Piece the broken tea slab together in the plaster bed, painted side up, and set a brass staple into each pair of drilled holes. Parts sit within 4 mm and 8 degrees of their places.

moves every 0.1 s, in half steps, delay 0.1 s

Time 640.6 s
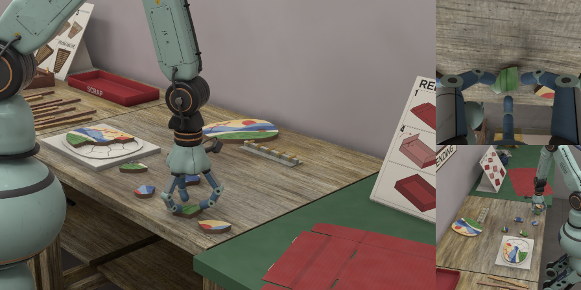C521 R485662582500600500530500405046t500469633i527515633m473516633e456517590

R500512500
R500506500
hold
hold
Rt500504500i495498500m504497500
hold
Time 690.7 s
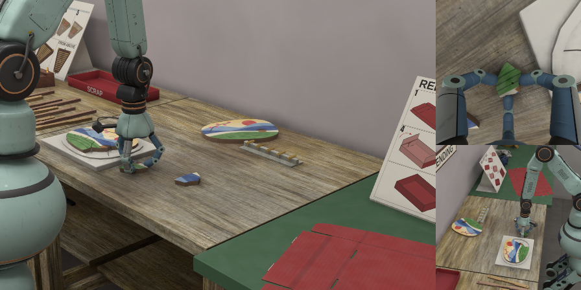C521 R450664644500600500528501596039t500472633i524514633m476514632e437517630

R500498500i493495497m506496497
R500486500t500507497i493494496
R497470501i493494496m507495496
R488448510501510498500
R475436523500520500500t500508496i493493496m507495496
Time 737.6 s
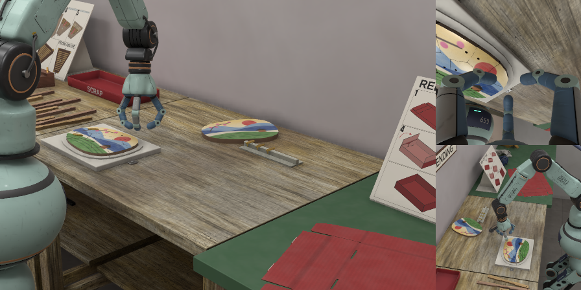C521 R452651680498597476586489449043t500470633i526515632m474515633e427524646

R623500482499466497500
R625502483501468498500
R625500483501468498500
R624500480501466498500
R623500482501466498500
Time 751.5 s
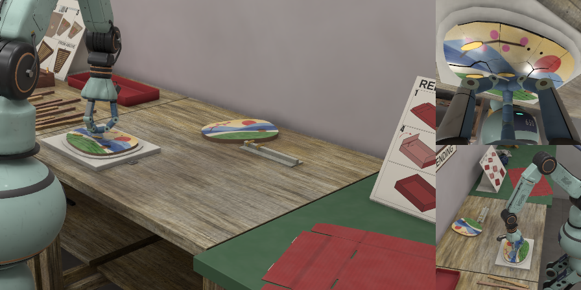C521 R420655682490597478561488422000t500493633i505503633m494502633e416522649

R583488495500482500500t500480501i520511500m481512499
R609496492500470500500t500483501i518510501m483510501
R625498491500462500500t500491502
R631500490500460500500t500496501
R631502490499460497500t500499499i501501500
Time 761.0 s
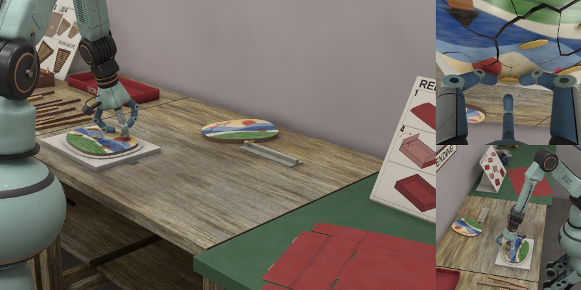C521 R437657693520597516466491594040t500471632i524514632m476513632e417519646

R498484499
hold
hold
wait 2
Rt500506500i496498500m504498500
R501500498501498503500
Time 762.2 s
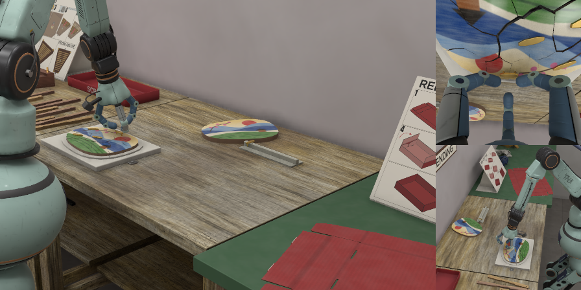C521 R437655693518597517465490593029t500478632i520511632m480511632e417517644

Rt500503500i496498500m504498500
Rt500504500i496498500m504498500
R499500497502500501500t500504500i496498500m504497500
Rt500504500i496498500m504497500
R499502497501498503500t500504500i496498500m504497500
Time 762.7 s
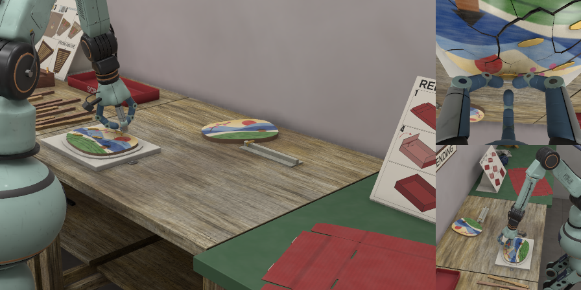C521 R436655693517597518464489593016t500483632i514508632m487508632e417517644

Rt500504500i496498500m504498500
Rt500504500i496497500m504498500
Rt500504500i496497500m504498500
R498502499t500505500i496497500m504498500
R498508499501500503500t500505500i496498500m504498500
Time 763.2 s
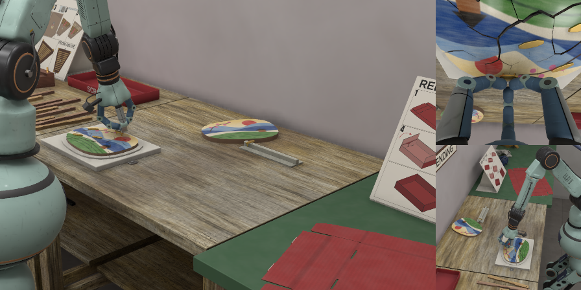C521 R436655693516597518464488592004t500489633i508505633m492504633e418517643

R500512500t500505500i496498500
R500516500500500500500t500501499i498499498m502499498
R498524499t500504497i495497496m506497495
R501526503t500506496i492494494m510494493
R502520501t500507496i491494494m511494492
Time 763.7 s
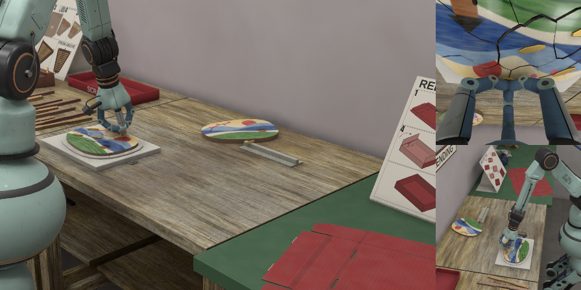C521 R436658692515597519464488592000t500493632i505504631m493503633e418518645

hold
Ri491494495
R504512504498502499500
R504508504498504499500m511495494
R504506504500504500500
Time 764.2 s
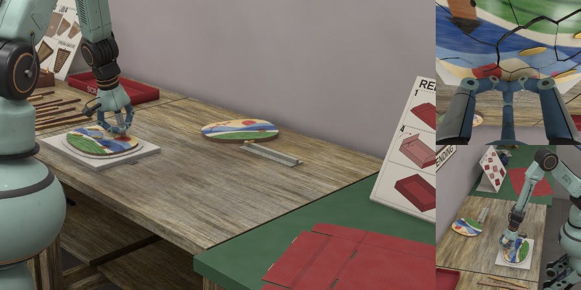C521 R435658692515597519464488593000t500494631i505504631m493503632e418519645

R504502504
R504492504
R504484504
R502486501
R500492500
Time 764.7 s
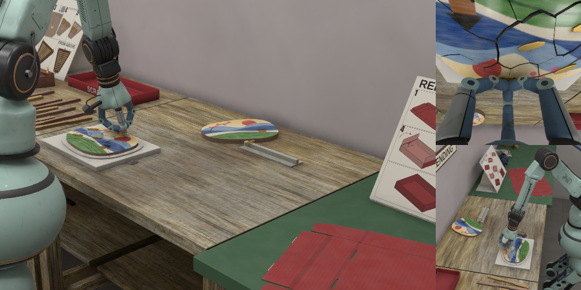C521 R436657693515597518466488593000t500493632i505503632m494503633e418518644

hold
hold
hold
R500506500500502500500
R500512500500504500500t500503498i496497497m506498496
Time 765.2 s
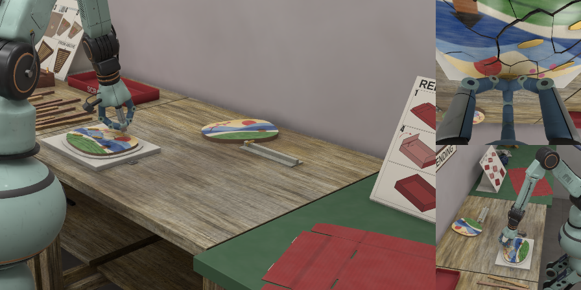C521 R436656693515597518466488593000t500493632i505503632m494503633e418517644

R501514503t500501499i497499499m504499498
R499514502m503498498
R500510500i497498498
Rt500503498i496497497m505497496
R502512501t500505497i493495495m509496493
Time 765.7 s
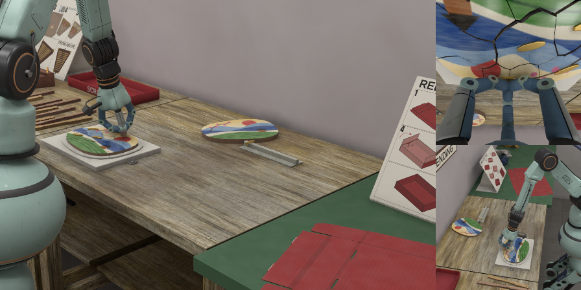C521 R436658693516597518467488594000t500492632i505504632m493503633e418519645

R502516501t500506496i491494494m511495492
Rt500507497
hold
R501510503
R501506503
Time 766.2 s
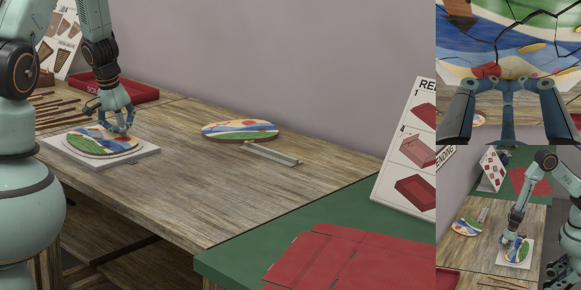C521 R436658692516597518467488594000t500493631i505504631m493503632e418519646

R503502504498498499500
R503500504
R503490504
R502482501
R502484501
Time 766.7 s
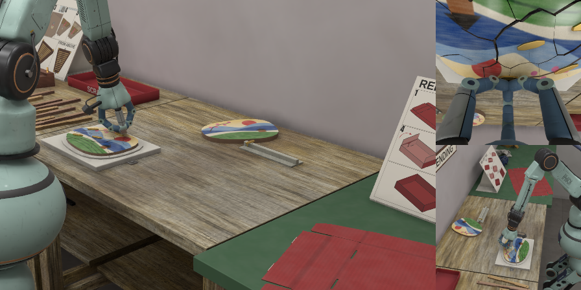C521 R436657693516597517467489594000t500493632i505504632m494503633e418518645

hold
R500498500
hold
hold
hold
R506488501t500504497i494496495m508496494
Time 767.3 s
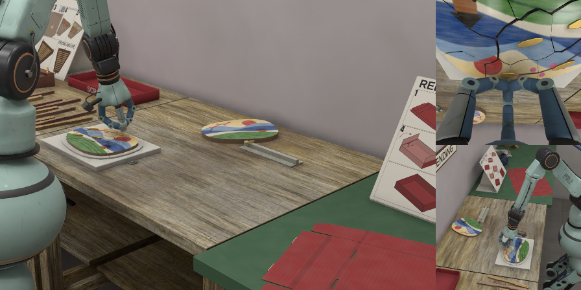C521 R436655693516597518467488594000t500493632i505504632m494503633e418517644

R517478497500502500500t500492501i505502499m497503498
R544480493500514500500t500481501i517510501m484509500
R572488490500530500500t500479501i520512501m481512500
R600494488500550500500t500484500m483510501
R617500485500564500500
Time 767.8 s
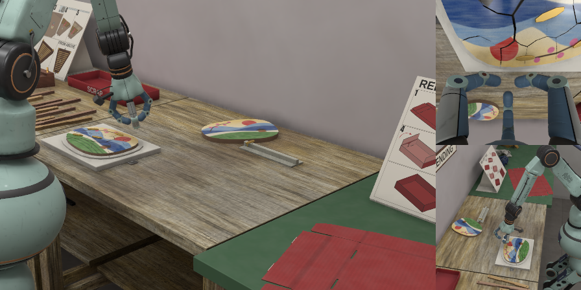C521 R448651691518597515483488598032t500475633i520512633m480511632e421515640

R622502485500568500500i503501500m497502500
R624500484501572498500i501500500
R623500483501572498500
R624500484501572498500
R626500485498570499500
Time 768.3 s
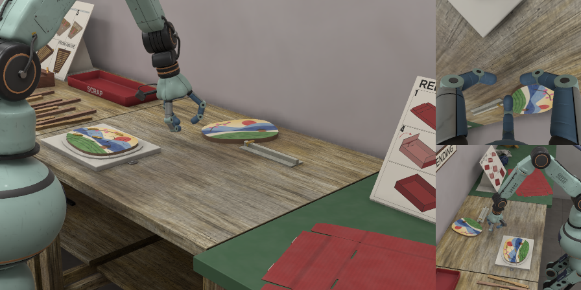C521 R482651686523597501547488587044t500470633i525515633m474515633e434523640

R624500484498570499500
R624500484501570498500
R620502484501566498500
R604514485499558497500
R584524489499548497500
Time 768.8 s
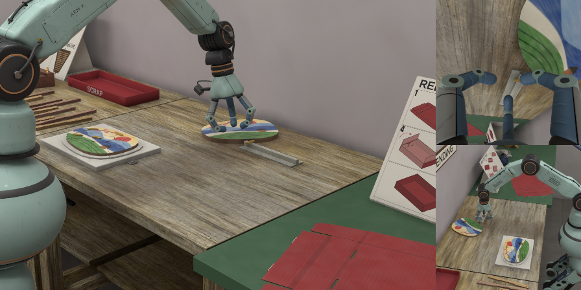C521 R515652681518597486591489541044t500470633i525515633m474515633e450539641

R555526494501530498500
R531522496501514498500
R514512498
hold
hold
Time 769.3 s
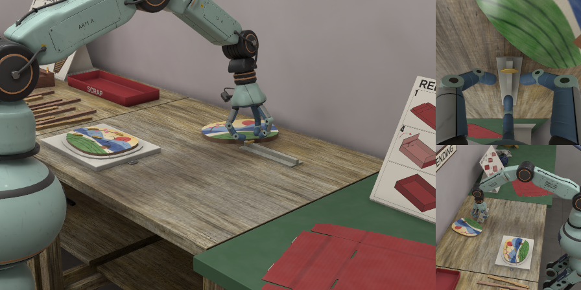C521 R526657680515597483597489522044t500470633i525515633m474515633e459553642

hold
hold
R501506503
R500512504
R500516504
R499516502
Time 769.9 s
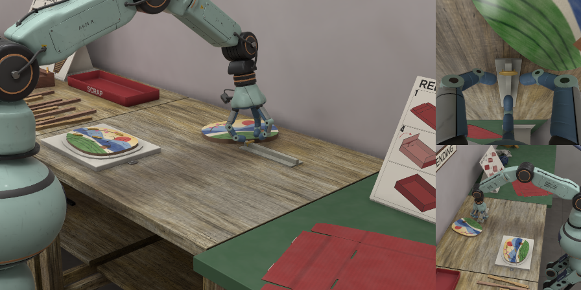C521 R526659680516597483597488523044t500470633i525515633m474515633e459554643

R500514500
R500512500
R500508500
hold
hold
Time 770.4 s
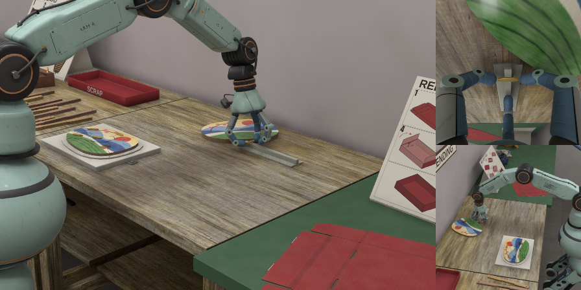C521 R526662681516597483597488523044t500470633i525515633m474515633e459556643

Rt500506500i496497500m504498500
hold
Rt500506500i496497500m504498500
Rt500500499i499499499m501500499
Rt500501498i496498497m503498498
hold
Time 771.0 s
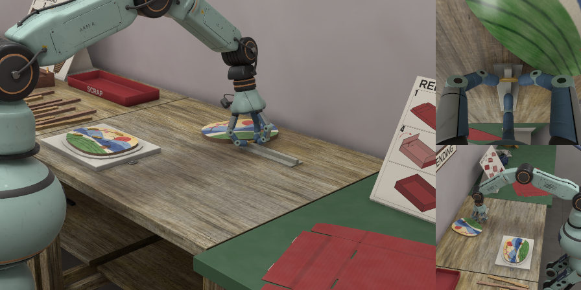C521 R526662680516597483597488523036t500474633i523513633m478513632e459556643

Rt500503499i496497498
hold
Rm501499500
R500494500
R500486500
